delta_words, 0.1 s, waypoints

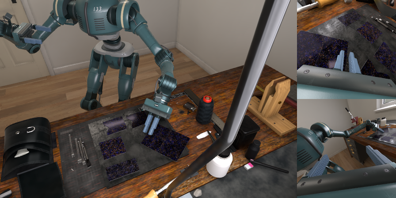R -523 390 961, 99 17 -1, -3 10 -99, 110. L -14 622 539, -39 66 -64, -85 1 53, 15. Camera 649, -1 64 76, 100 2 0

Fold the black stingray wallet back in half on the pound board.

R right 0 L left 3 down 4 away 1 tipaway 1 open 40
